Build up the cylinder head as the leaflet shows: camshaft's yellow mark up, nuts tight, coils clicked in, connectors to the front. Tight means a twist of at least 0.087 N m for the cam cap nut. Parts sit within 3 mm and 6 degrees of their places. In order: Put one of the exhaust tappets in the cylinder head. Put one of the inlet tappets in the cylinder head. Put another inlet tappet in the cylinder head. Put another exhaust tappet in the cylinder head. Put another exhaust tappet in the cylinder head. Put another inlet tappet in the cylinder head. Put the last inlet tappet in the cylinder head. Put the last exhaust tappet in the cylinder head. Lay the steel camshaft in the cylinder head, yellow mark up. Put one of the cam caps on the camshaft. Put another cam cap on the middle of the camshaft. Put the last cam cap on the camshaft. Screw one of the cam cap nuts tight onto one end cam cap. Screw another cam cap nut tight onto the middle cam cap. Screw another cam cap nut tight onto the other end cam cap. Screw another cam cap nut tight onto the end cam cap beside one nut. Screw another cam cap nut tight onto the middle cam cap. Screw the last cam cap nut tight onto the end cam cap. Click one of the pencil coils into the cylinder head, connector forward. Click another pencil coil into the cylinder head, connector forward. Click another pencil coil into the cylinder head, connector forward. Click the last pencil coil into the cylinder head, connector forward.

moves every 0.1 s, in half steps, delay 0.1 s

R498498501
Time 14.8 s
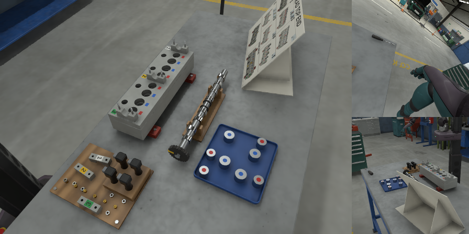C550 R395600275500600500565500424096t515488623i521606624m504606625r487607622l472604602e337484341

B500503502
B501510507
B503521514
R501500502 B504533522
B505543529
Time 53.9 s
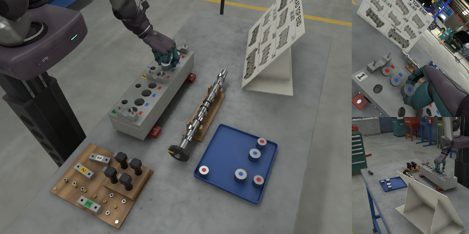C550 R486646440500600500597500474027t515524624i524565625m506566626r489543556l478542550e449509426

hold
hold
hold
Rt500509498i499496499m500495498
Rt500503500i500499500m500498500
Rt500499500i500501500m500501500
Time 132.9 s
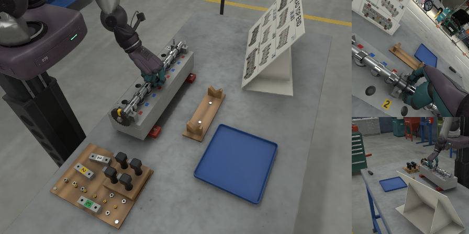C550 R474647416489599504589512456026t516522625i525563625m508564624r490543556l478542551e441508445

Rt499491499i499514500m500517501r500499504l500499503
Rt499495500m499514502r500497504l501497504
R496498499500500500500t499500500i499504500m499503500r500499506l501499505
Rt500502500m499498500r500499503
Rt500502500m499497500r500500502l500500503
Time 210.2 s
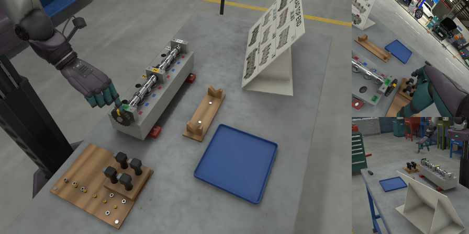C550 R448623370500600500589500455070t515487623i516601625m506543575r490540566l479539559e403486395

B483516499
B479521499
B483516500
hold
hold
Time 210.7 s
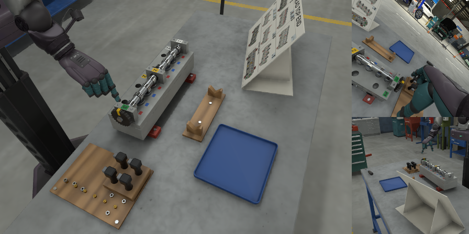C550 R443622381500600499589499455070t515487623i516601625m506544575r490540566l479539559e400486405

hold
hold
hold
hold
hold
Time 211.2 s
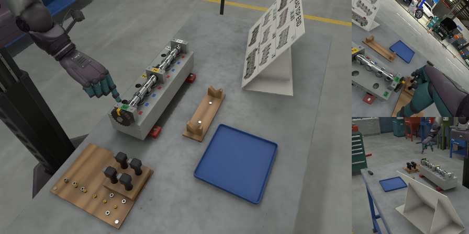C550 R444623379500600500589500455070t515487623i516601625m506544575r490540566l479539559e400486405

hold
hold
R487502480500508500500t500516501i499489500
R474508458500516500500t500517499
R458518429500528500500t500515497i500490499
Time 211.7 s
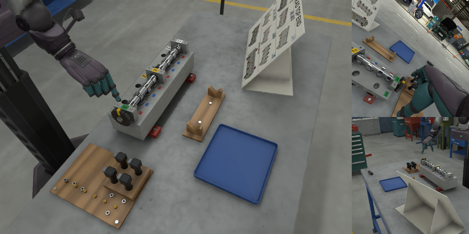C550 R443623378500600500588500453058t515496624i515595626m506544575r490540566l479539559e400487404

R447526410500536500500t500510491i500491488
R439536400500542500500t501512485i501489482
R435544399500542500500t501511487i501490485
R431556406500536500500t501511492i501491493
R429566414500530500500t501510497i501490499
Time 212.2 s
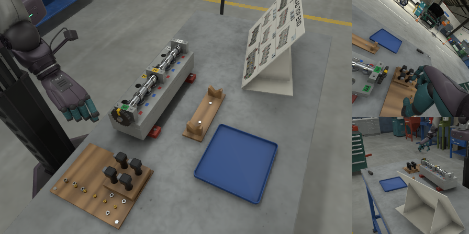C550 R432630359500600500573500431029t516517608i516577608m506544575r490540566l479539559e403494393

R429576424500522500500t501510499i501491500
R430584434498520499500t500502499i500499499m500500499r500500499
R431590441498516499500t500498500i501496500m500499500r500501500
R433594446498516499500t500501500i500498499m500499500r500501500
R442598454500514500500t500500499i501493498m500500499r500500499l500501499
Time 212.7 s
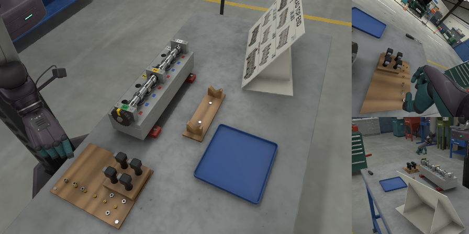C550 R418647343500600500561500421017t517524607i517568608m506543574r490540566l479539559e406511374

R453600465500510500500t500502500i500498500m500501500r500499500l500500501
R470588480t500501499i500499500l500500501
R484570492t501506499i501496499m500500498r500500499l500500499
R494542498t500501500i500499500m500500501r500501500l500501500
Rt501504499i501495499m500500499r500501499l500500499
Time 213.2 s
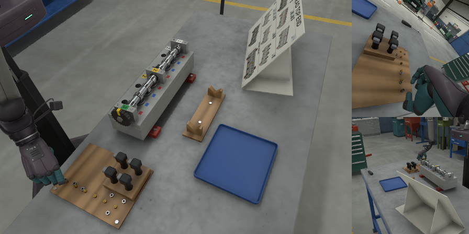C550 R410666337500600500556500417009t517529606i518563607m506544573r490540565l479539559e408529364

Rt500500501i499502501m500500502r500500501l500500501
Rm500500501
hold
hold
R498516501
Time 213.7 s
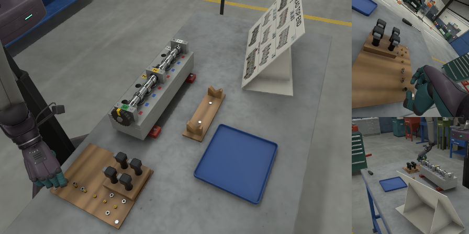C550 R410667337500600500556500417010t517529607i518564608m506543574r490540566l478539560e408530364

R499532502501502498500
R499542502
R499536502
R498522501
hold
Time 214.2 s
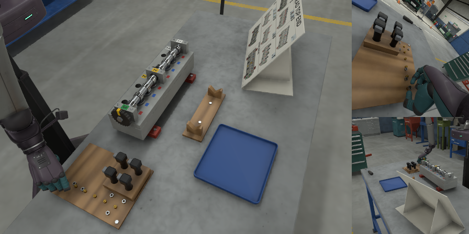C550 R410674337501600500556500417010t517529607i518564608m506543574r490540566l478539560e409537362

hold
Rt500505500i500495500
hold
Ri501495500
Rt500502500i501495500
